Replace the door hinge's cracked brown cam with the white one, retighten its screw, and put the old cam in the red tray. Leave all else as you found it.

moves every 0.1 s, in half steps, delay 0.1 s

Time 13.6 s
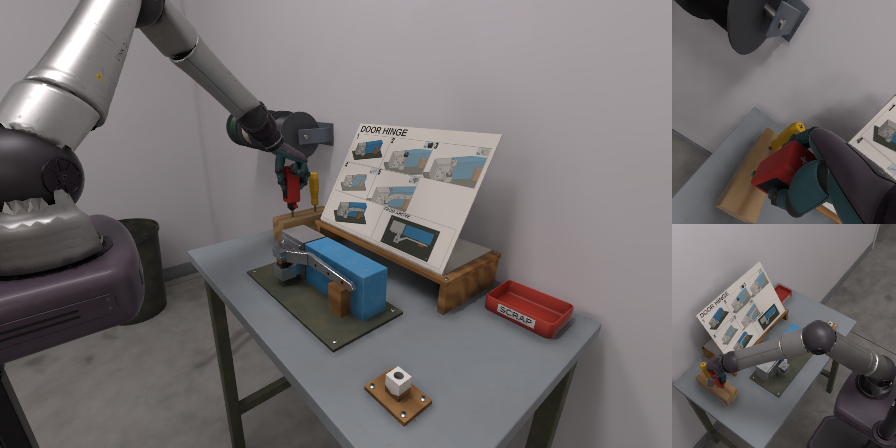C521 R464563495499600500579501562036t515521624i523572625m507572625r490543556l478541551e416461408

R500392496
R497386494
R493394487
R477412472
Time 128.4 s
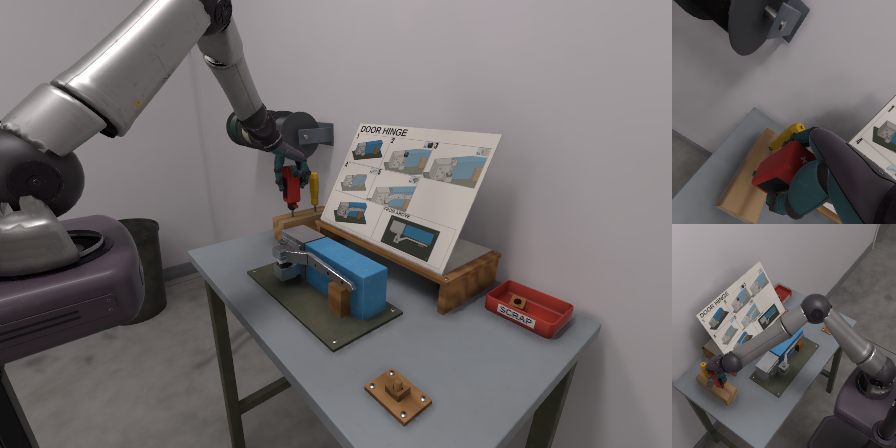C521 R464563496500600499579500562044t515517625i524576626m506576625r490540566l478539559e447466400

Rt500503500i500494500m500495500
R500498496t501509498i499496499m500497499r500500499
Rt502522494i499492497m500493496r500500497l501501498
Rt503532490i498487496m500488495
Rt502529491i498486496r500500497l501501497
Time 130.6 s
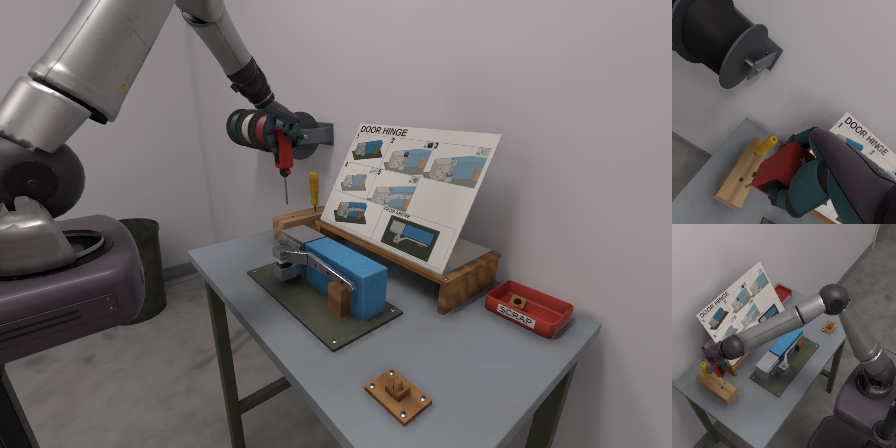C521 R460535490500600500579500562036t515520624i523571625m506571625r490543556l478542551e442453386

R505476377
R518484368500500500500
R524490361
R525490359500498500500
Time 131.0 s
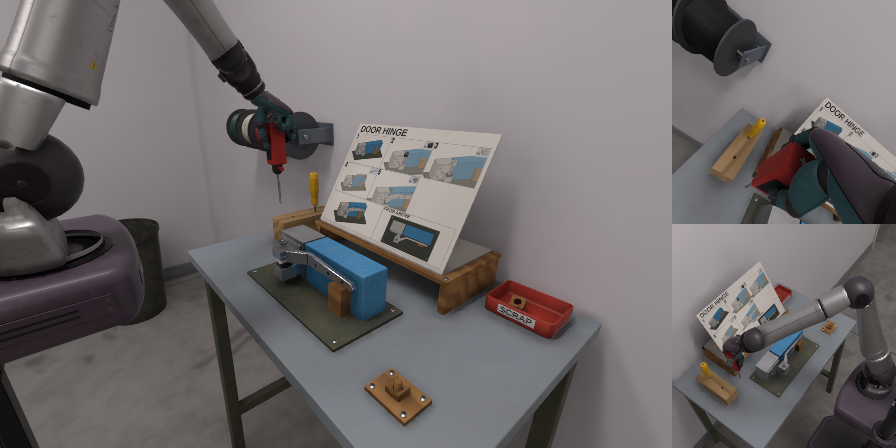C521 R460530471500600500579500562036t515520624i523571625m506571625r490543556l478542551e435443370

R527490355
R527490355500498500500
R527490357
R526492363
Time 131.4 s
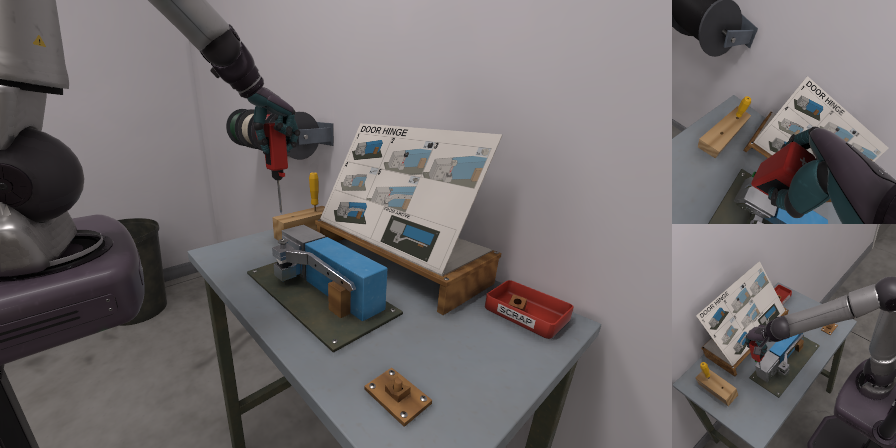C521 R464529447500600500578500562036t515520624i523571625m506571625r490543556l478542551e419437353

R525492375
R519500400
R512512433
R507520461
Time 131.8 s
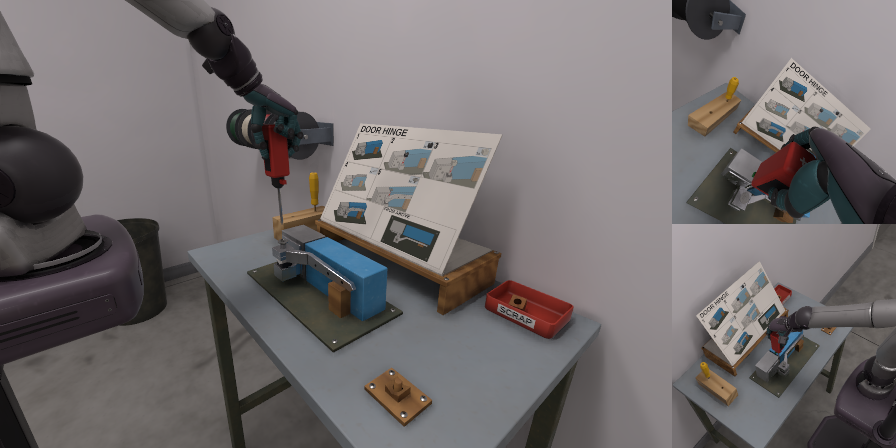C521 R468528427500600500578499562036t515520624i523571625m506571625r490543556l478542551e398436346

hold
hold
hold
R500498498
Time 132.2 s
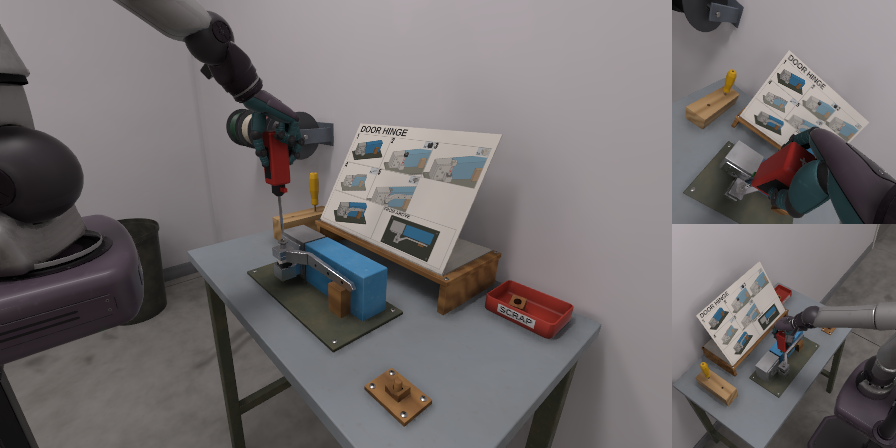C521 R469531422500600500578500563036t515520624i523571625m506571625r490543556l478542551e397436346

hold
R500500498
R502510500502500502500
R504522500504500504500
R504526500
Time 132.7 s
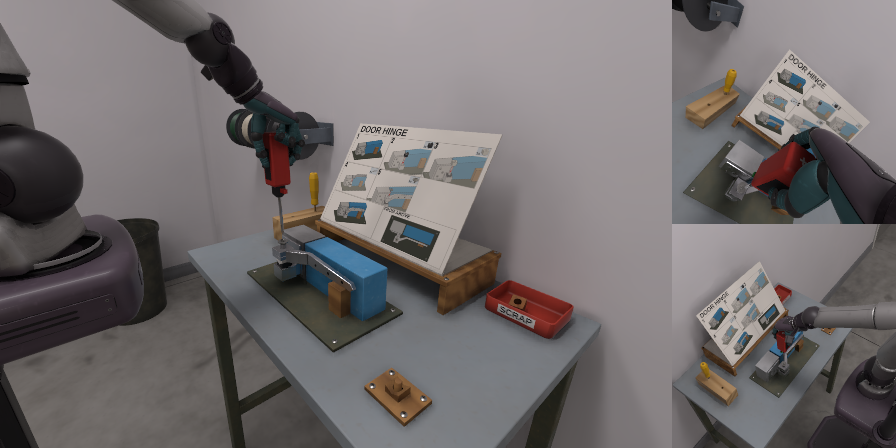C521 R469532422500600501578500563036t515520624i523571625m506571625r490543556l478542551e397436346

R504524498
R500518498
R500516498
R498512498
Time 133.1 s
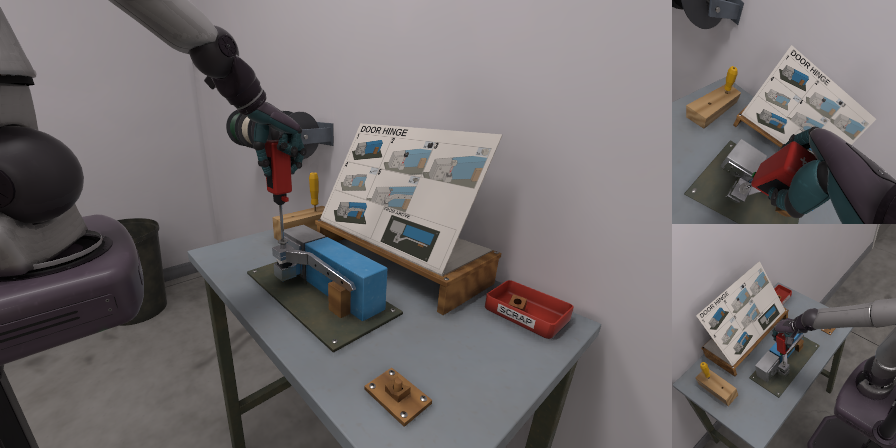C521 R470536422499600502578500563036t515520624i523571625m506571625r490543556l478542551e401436347

R500512496
hold
hold
hold
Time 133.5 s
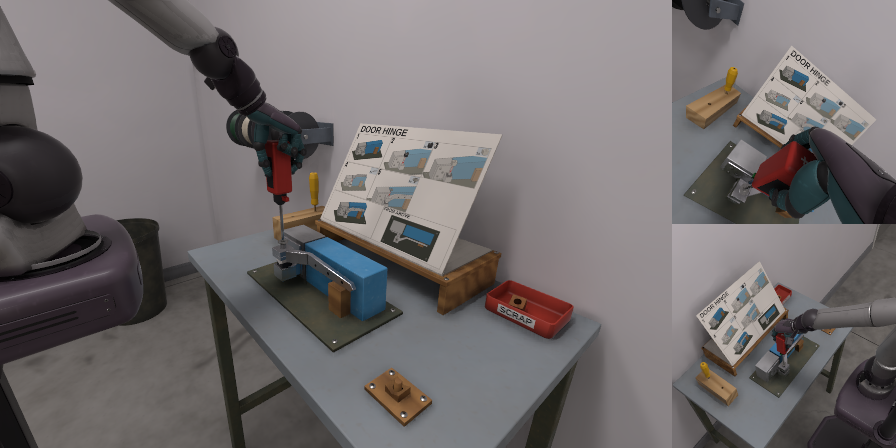C521 R470536423499600502578499563036t514520624i523571625m506572625r490543556l478542551e402436347

R497512494
Rt505530491
hold
R500512496
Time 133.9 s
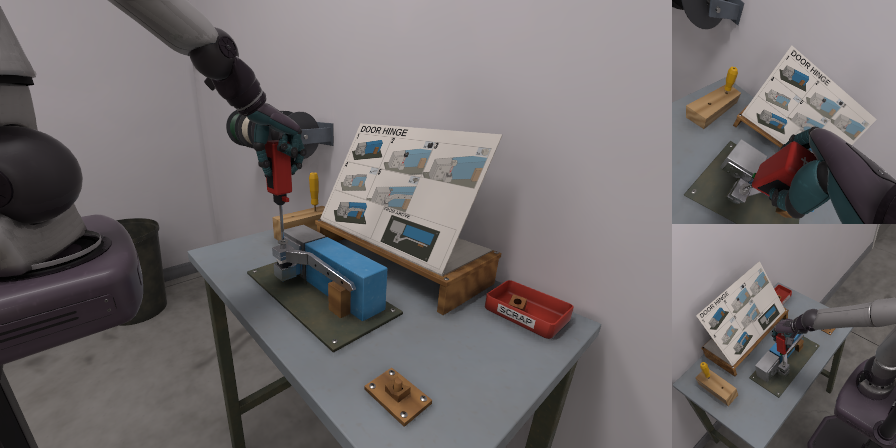C521 R470536423499600502578499563036t514520624i523571625m506572625r490543556l478542551e402436347

R500512496
hold
hold
R497512494
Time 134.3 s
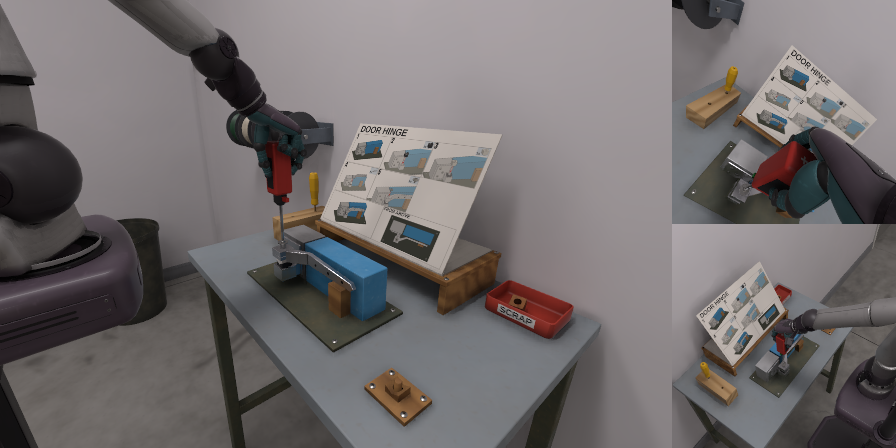C521 R470537423499600502578499563036t514520624i523571625m506571625r490543556l478542551e403436347

hold
hold
R499512494
hold
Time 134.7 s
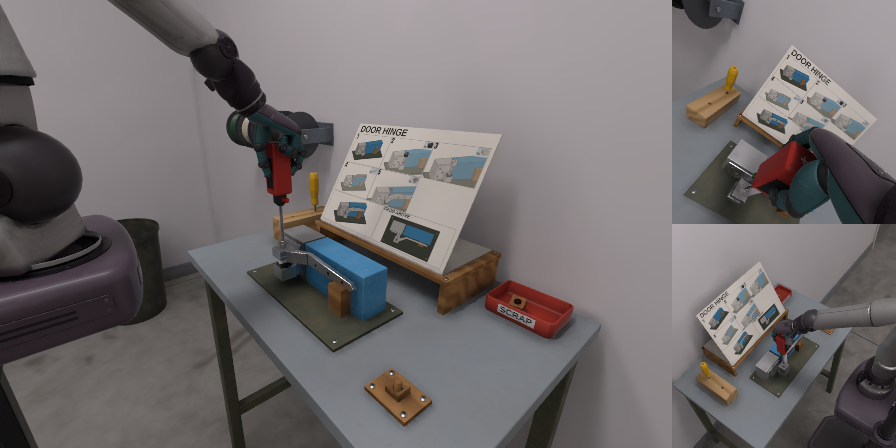C521 R470537423499600502578499563036t514520624i523571625m506571625r490543556l478542551e403436347

hold
hold
hold
Rt506530492
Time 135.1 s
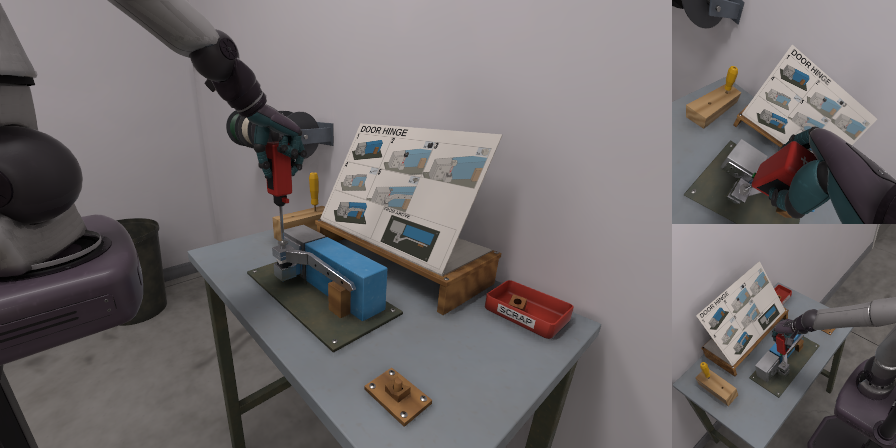C521 R470537423499600502578500563036t514520624i523571625m506571625r490543556l478542551e403436347

hold
R498510496
R497510494500500502500
Rt510530491m499484494
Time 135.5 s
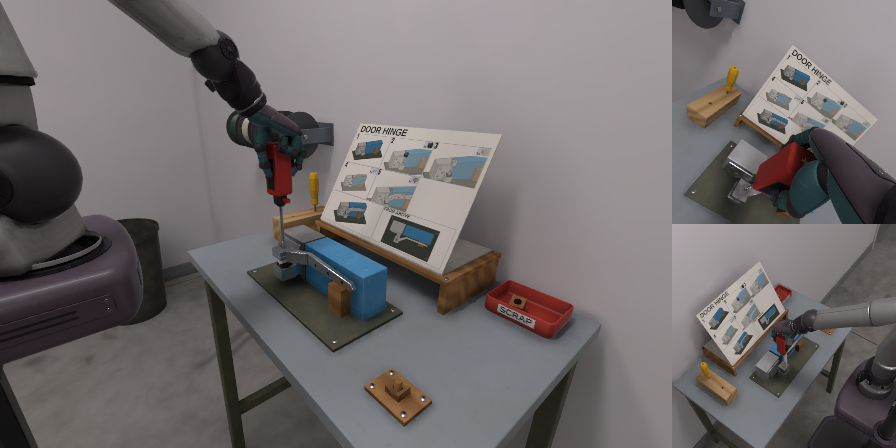C521 R470537423499600502578499563036t511520624i524570625m507572625r490543556l478542551e403436347

hold
R499510492
Rt515531491i498487496m498483494
hold
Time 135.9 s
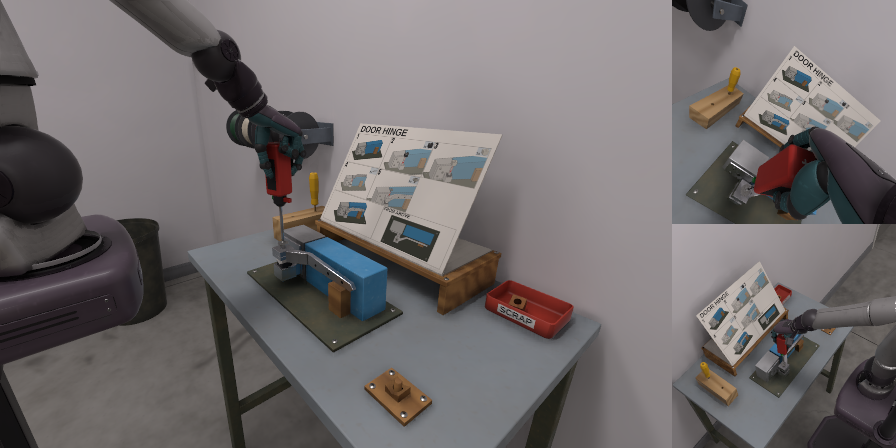C521 R470537423498600503577500564035t507520624i524568625m508572625r489544556l478542551e404436347

Rt518532491
hold
Rt519532491
hold
Rt521532490
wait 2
R499506490
R499502490
R499500490
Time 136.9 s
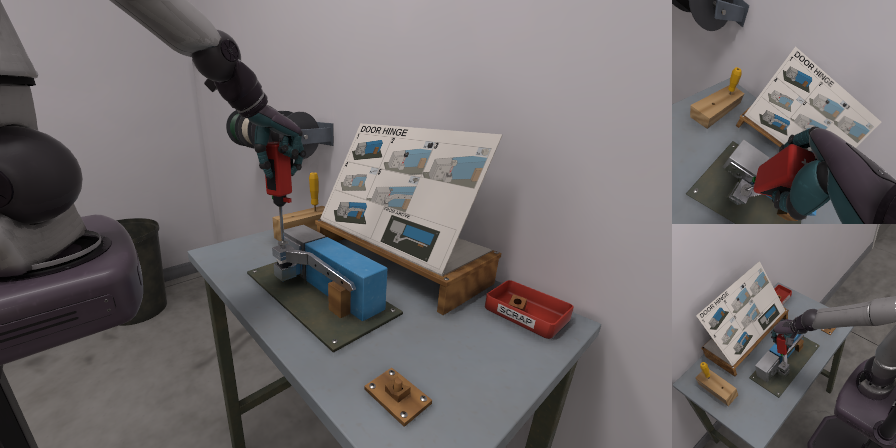C521 R470537423498600502576500565035t509520624i525568625m508572625r489544556l478542551e404436347

R499498490
R499498490500500500500
R501498492500492500500
R501498492500484500500i497487496m497482493
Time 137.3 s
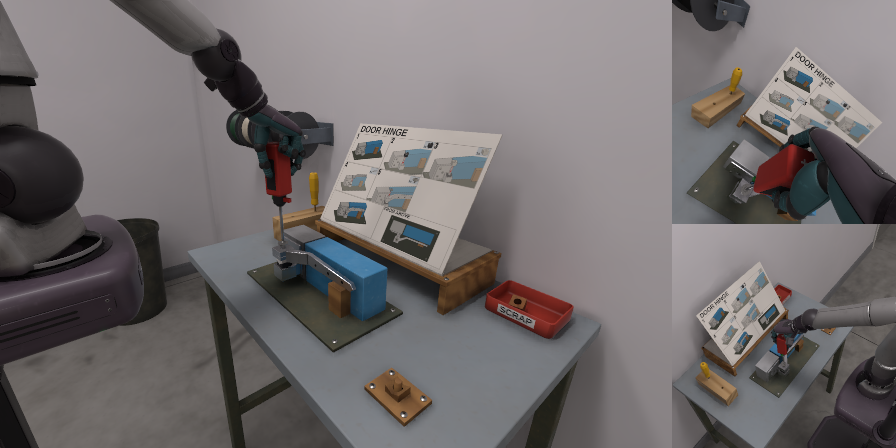C521 R470537423498600502575500566036t509520624i525568625m508572625r489544556l478542551e403436347

R501498492500478500500
R501498494500478498500
R501496494500482498500t518532490i497486496m498483494
R500488496
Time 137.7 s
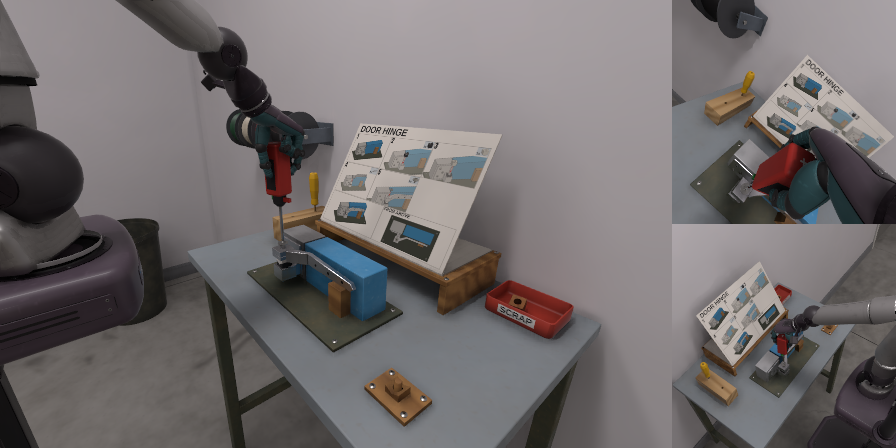C521 R470537423498600501565500576036t514519624i524570625m506571625r490544556l478542551e404436347

R500478496
R500470496502502500500m499485495
R500462496
R502462496t502531491i499485496m501485495
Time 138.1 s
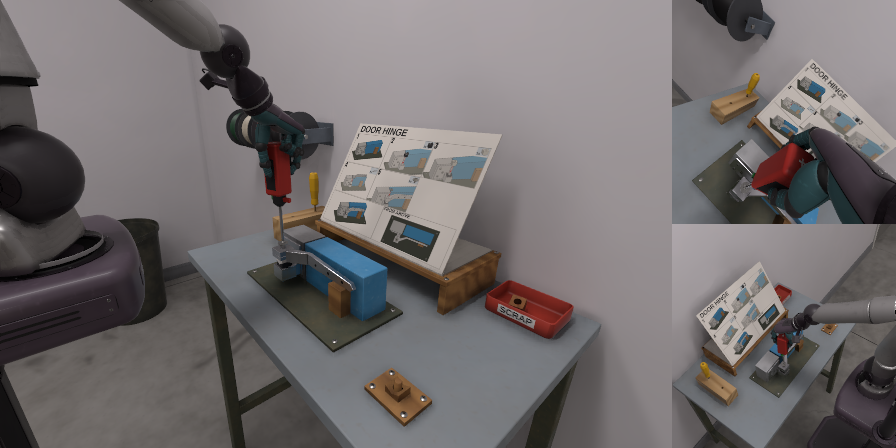C521 R470536423498600501562501579036t516520624i523570625m505572625r490544556l478542551e403436347

hold
R502474498
hold
Rt501531490
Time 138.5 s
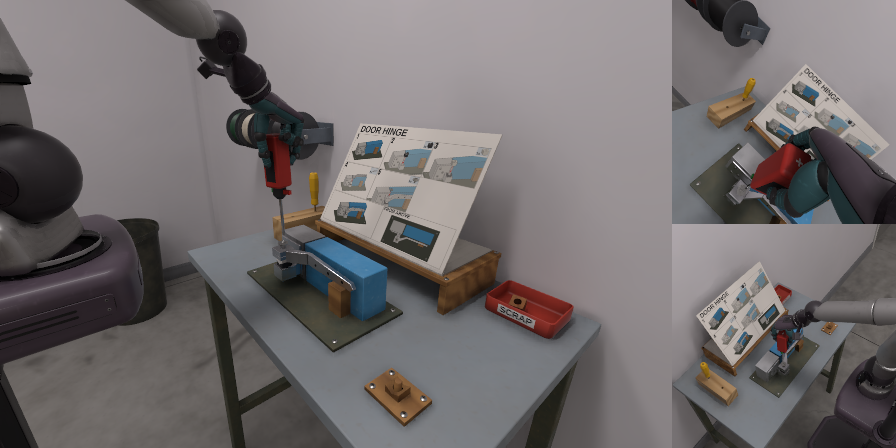C521 R470531422499600502563499578036t517520625i524570625m506572626r490544556l478542551e400436346

hold
hold
Rt502531491
R500500496
hold
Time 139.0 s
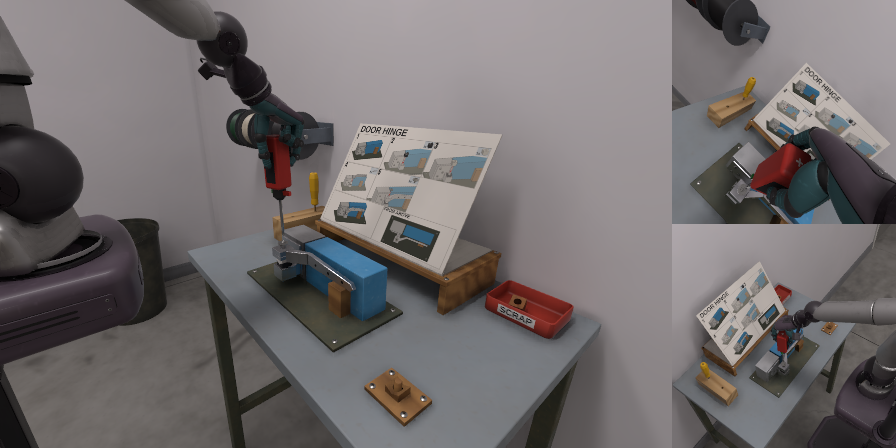C521 R470532422498600502563500577036t517520625i524571625m506572626r490544556l478542551e400436346

hold
Rt503531490
R498498498
hold
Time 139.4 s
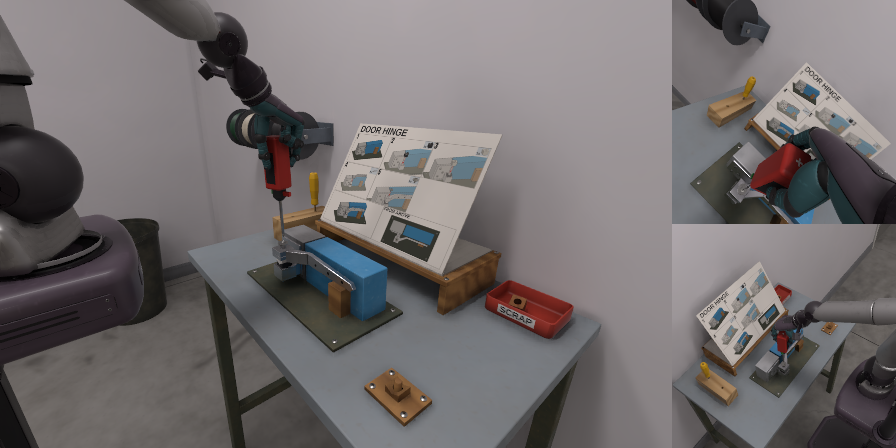C521 R470532422498600502563500577036t518520625i524571625m506572626r490544556l478542551e400436346

hold
R498486504
R497476514500502500500
R491476539500504500500
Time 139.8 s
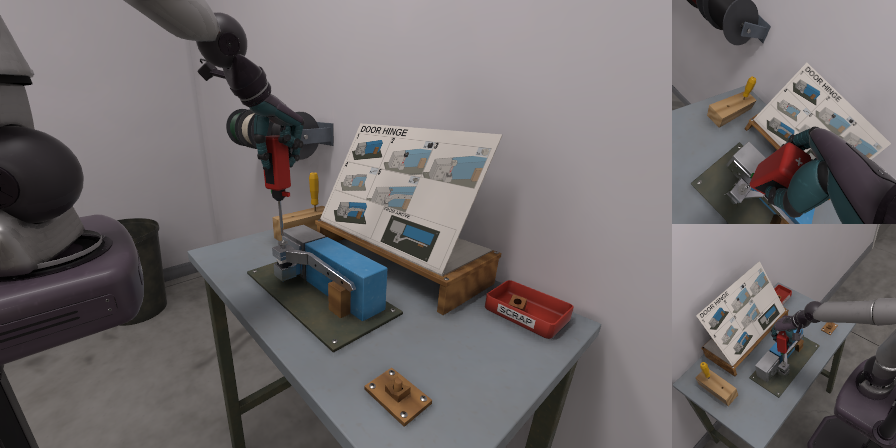C521 R470532423498600502563500578036t519520624i524571625m506572626r490544556l478542551e400436346

R488484565500508500500
R480494592500512502500
R480496610500514502500
R475496623502516502500
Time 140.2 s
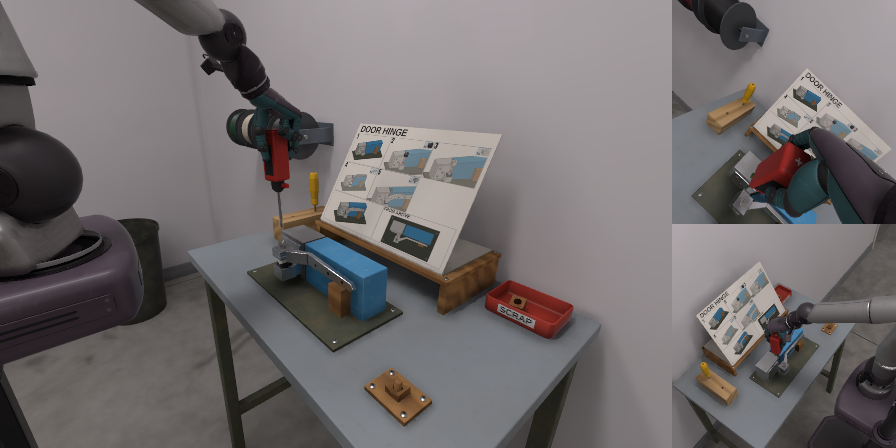C521 R468530432498600501566501575036t519520624i524571625m506572626r490544556l478542551e405436347

R475494627502516500500
R475494629502516500500
R475496629502516500500e584526585
R473496627502518500500e573532594
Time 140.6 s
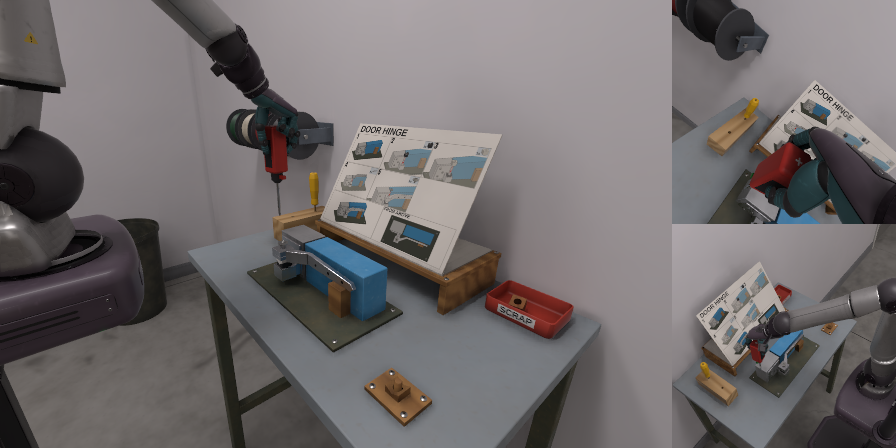C521 R464529453497600501572501569036t520520624i524571626m506572626r490544556l478542551e422437356

R473498625502518500500
R477498621502516500500
R484502612502514500500
R501512600
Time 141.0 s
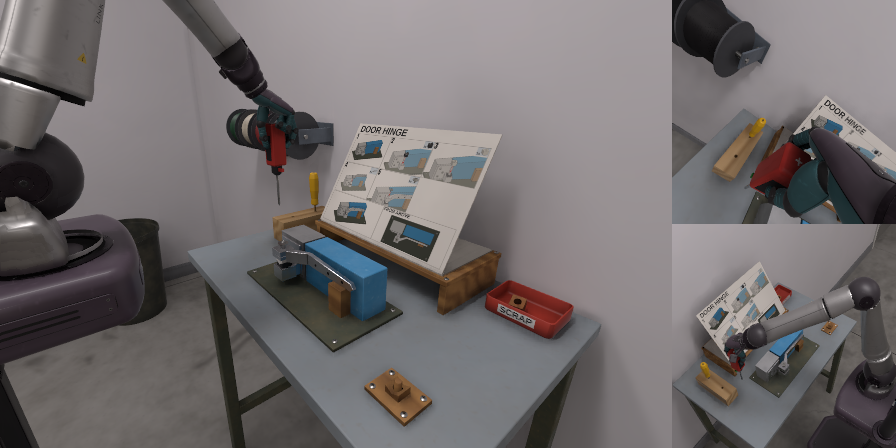C521 R459529474497600502579501562036t520520624i524571626m506572626r490544556l478542551e433443372

R520524587502506500500
R532534569
R535540553
R525544532
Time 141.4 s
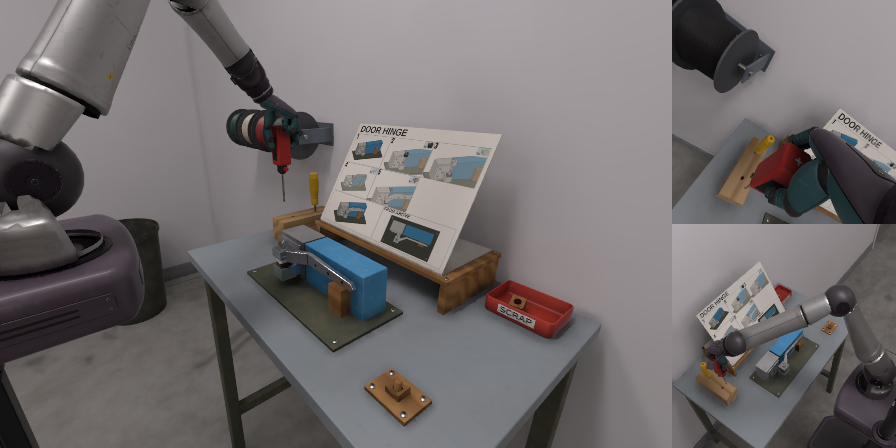C521 R461533491497600502581501558036t520520624i524571626m506572626r490544556l478542551e438451387

R513544515
R504532504
hold
hold
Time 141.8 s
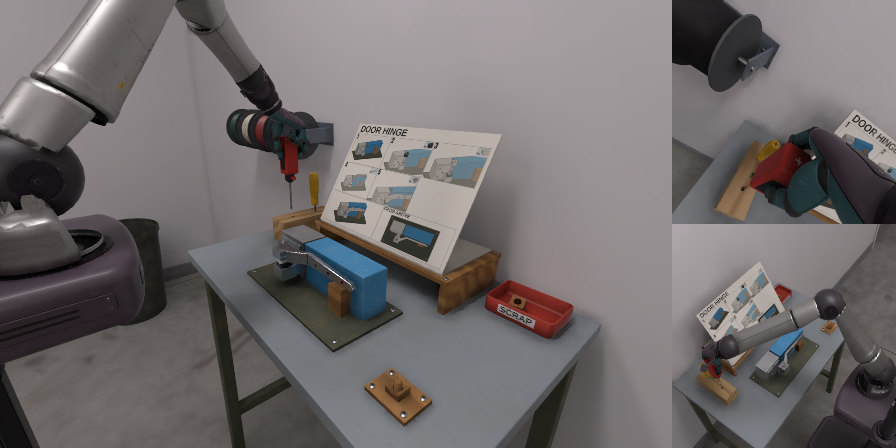C521 R464541495497600503581501558036t520520624i524571626m506572626r490544556l478542551e440456392

hold
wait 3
R500492496
Re508504499
hold
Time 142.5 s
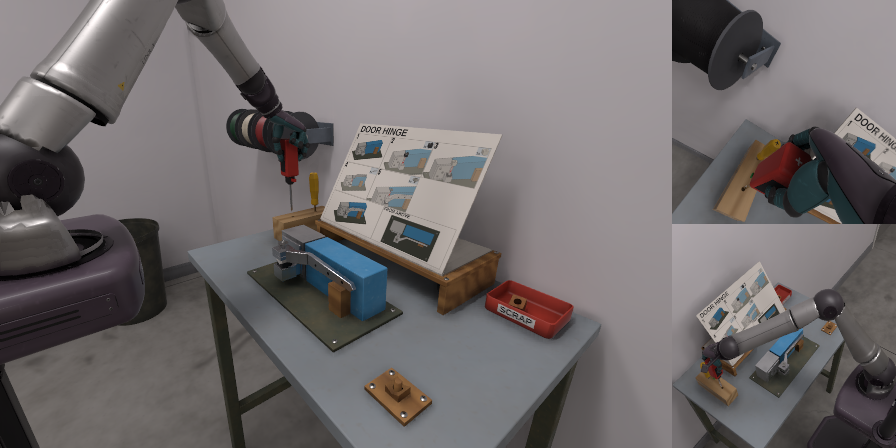C521 R464542495497600503581501558036t520520624i524571626m506572626r490544556l478542551e440456393

Rt502531491
R502496498
hold
hold
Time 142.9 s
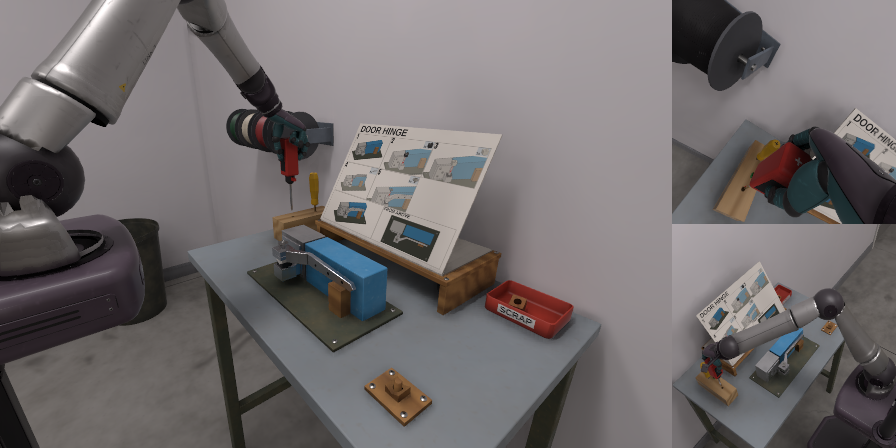C521 R465541495497600503581501558036t520520625i524571626m506572626r490544556l478542551e441456392

R501510494500498500500
R503522494500496500500
R503532494
R502534496
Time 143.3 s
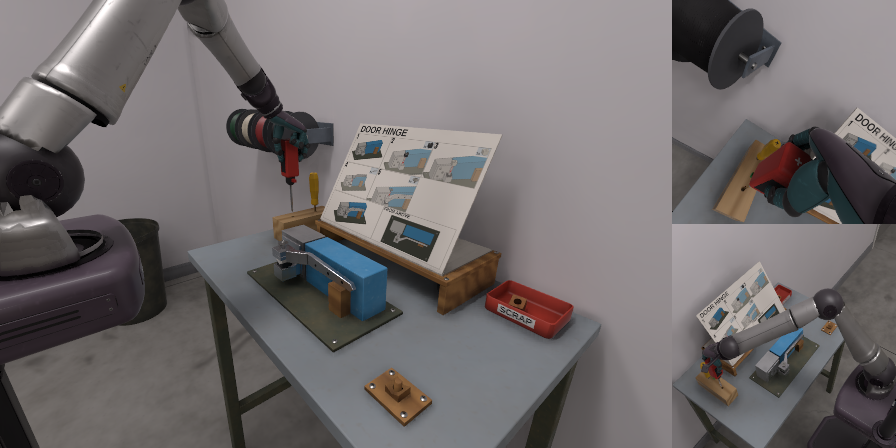C521 R465543495497600503581501559036t521520625i524571626m506571626r490544556l478542551e441457393

R500538496
R500544496
R500556496
R500564496
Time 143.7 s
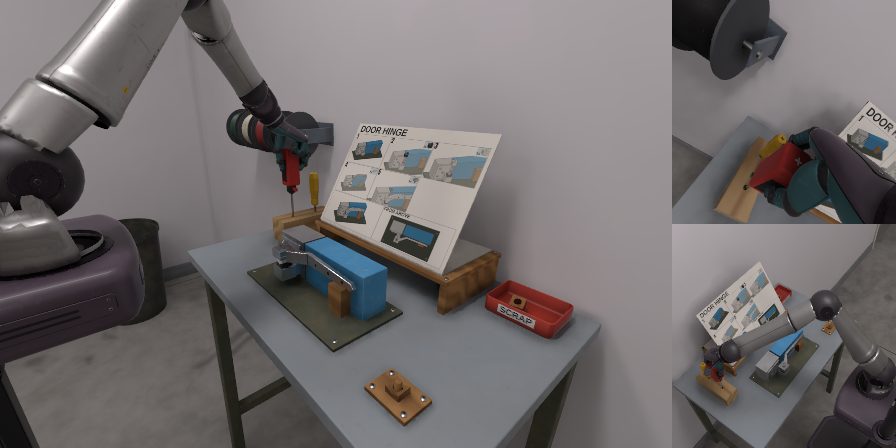C521 R465550495497600503580501560036t521520625i524571626m506571626r490544556l478542551e442459395

R500560498
R500546496
R498526496
R500510496
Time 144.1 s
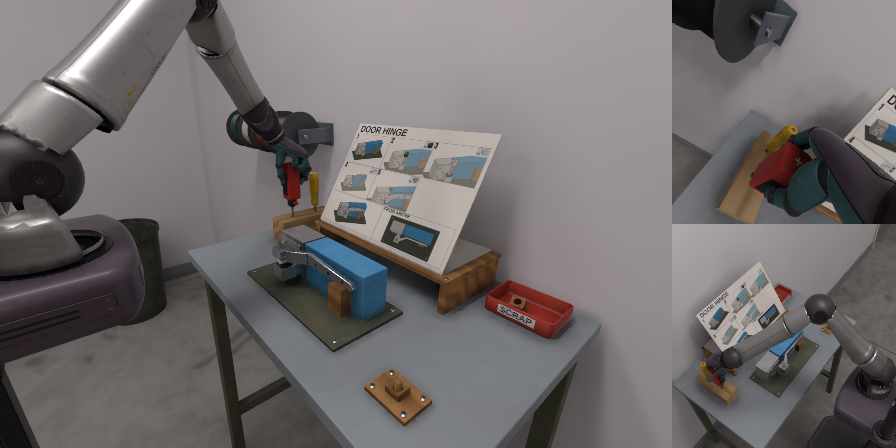C521 R465560495497600502580501560036t521520625i524571626m506571626r490544556l478542551e442462399

hold
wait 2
Rt500516497i499492499m499492498
R500498496t499500500i500499500m500499500
Rt500498500i500502500m500502500
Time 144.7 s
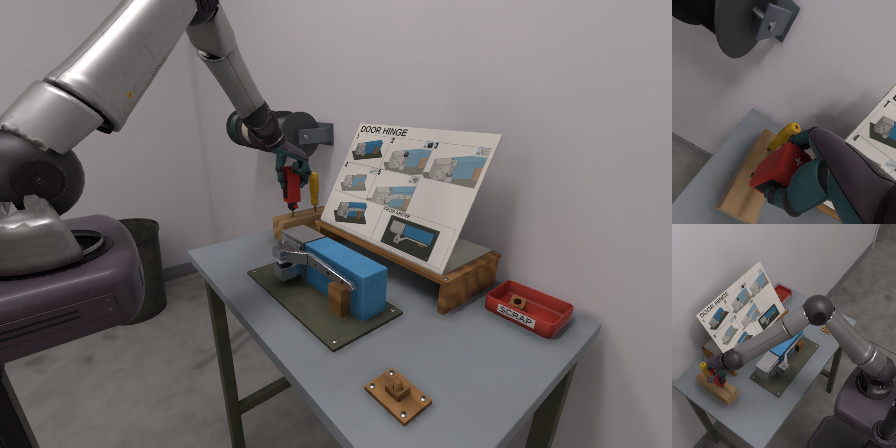C521 R465562495497600503580501560036t521520625i524571626m506571626r490544556l478542551e442462399

Rt500497500i500504500m501504500
Rt499492499i500511499m500510499r500499502l500499501
Rt496491499i499511499m500511499r500498505l501498505
Rt496494500i499507500m500507500r500499503l500499503
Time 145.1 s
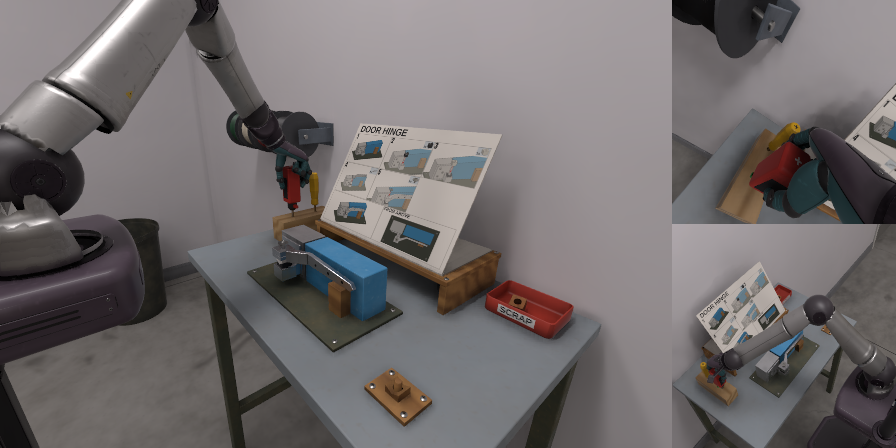C521 R465562495497600503580501560046t521515625i525576626m507577626r490543556l478542551e442462399

Rt496499500r500498506l501499505
Rr500500504l501499504
hold
R500486498r500500502l500500502
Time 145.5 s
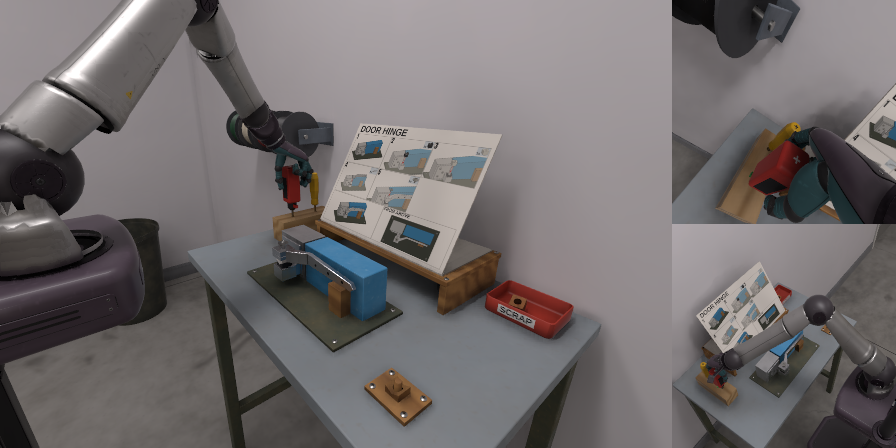C521 R465562495497600503580501560059t516510624i524584626m507584626r490541563l478540557e442462399

R500464498
R500434498l500500501e504482476
R500408496r500499501e503474466
R500400496e501474464
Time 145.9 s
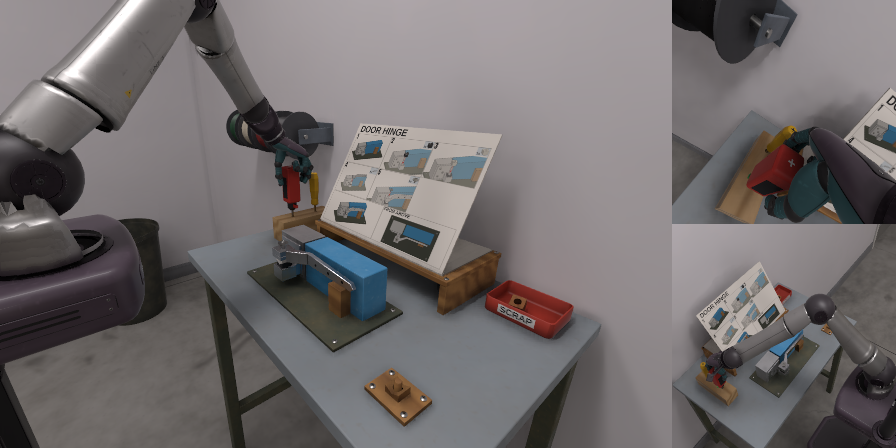C521 R465557495497600503580501560059t516510624i524583626m507584626r490541565l478540559e442461398

R500412496
R500438496r500500501
R498466496
R500484496
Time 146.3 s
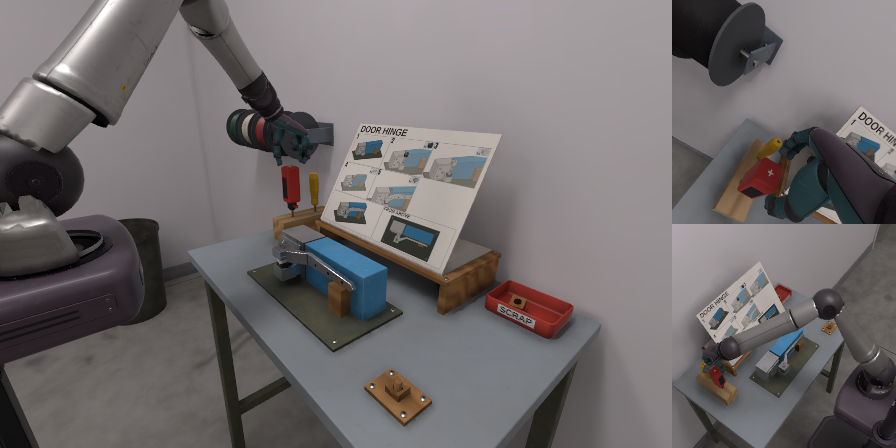C521 R465543495497600503580501560059t516510624i524583626m507584626r490540566l478539559e441457392

R500494498
hold
hold
R491480491t499494500i500506500m500506500
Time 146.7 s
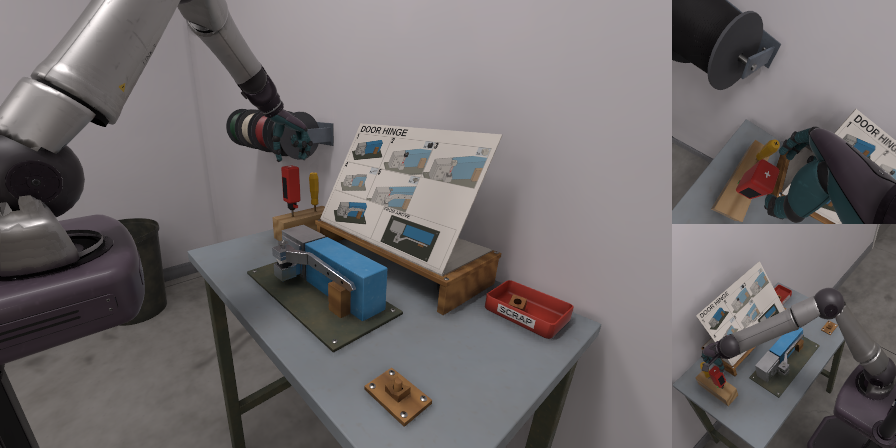C521 R465541495497600503580501560059t516510624i524583626m507584626r490540566l478539559e441456392

R484460481
R479442466
R477438450
R483450425
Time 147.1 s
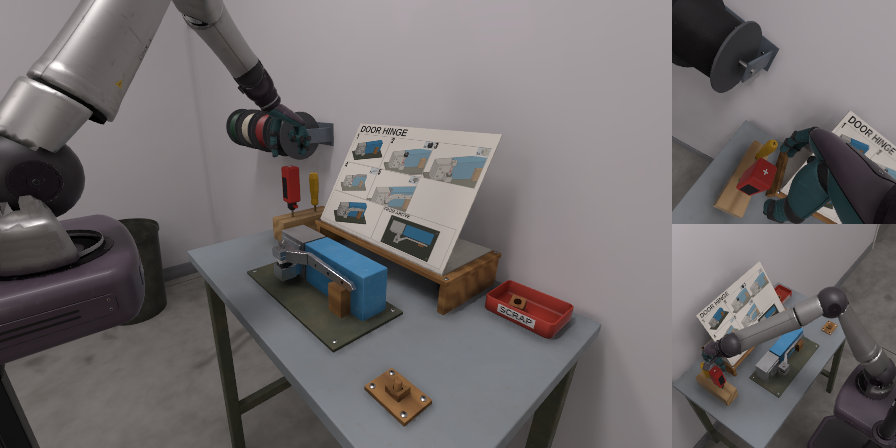C521 R463536493497600503580501560069t515505624i524589626m507589626r490540566l478539559e440454389

R490464407
R496476390
R498482386
R499486400
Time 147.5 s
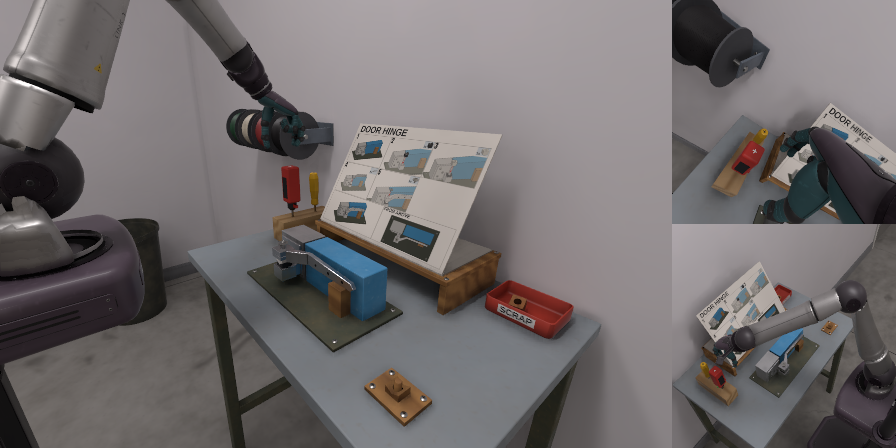C521 R461530479497600503580500560070t515504624i524589626m507589626r490540566l478539559e434445376

R499490422
R498494452
hold
R499498490
